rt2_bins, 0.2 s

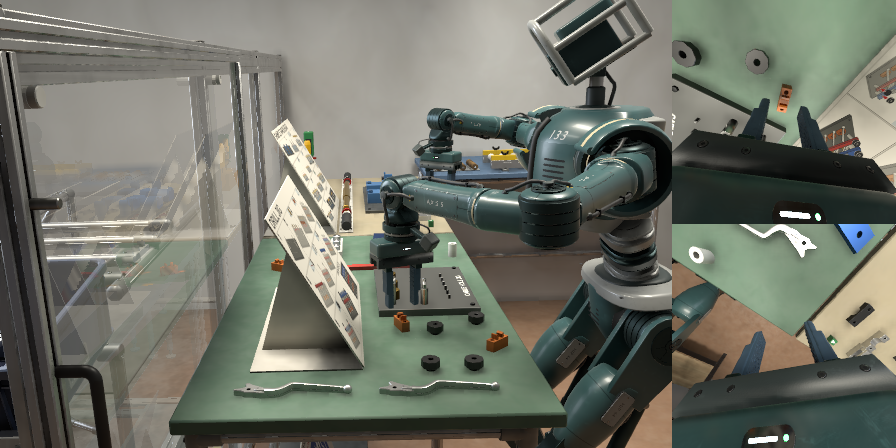R 300 -399 136, 0 -1 -100, 77 -64 1, 56. L 460 234 59, 0 0 -100, 95 33 0, 40. Base. Camera 546 1376 493, 3 -97 -24, -100 -2 -4

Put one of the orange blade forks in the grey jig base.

0 128 128 128 128 128 128 126 128 128 116 128 128 128 162 128 128 128
